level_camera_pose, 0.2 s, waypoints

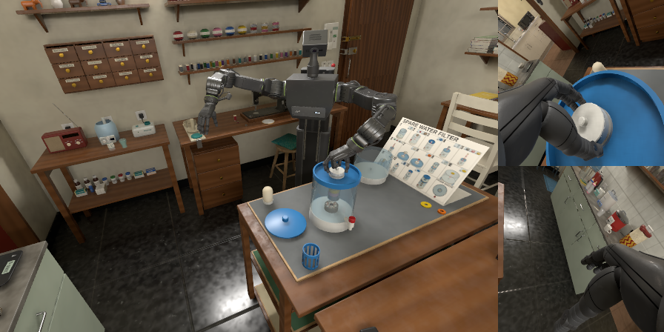R -208 438 1086, 0 100 -1, -39 -1 -92, 81, tips 13 -10 103, 18 89 104, 3 90 105, -11 90 102, -24 88 86. L 312 545 838, 1 100 0, 98 -1 -22, 55, tips 12 -1 104, 20 -69 105, 5 -69 105, -8 -34 48, -19 -34 44. Base. Camera 1570, -3 52 86, 100 7 0
R448609522500600499461499408081t500500500i500500500m500500500r500500500l500500500 L578636460501600500598499478055t500500500i500500500m500500500r500500500l500500500 B500500500

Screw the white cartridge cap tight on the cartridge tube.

L578636460501600501600499509063t501504500i500493500m500493500r500500501
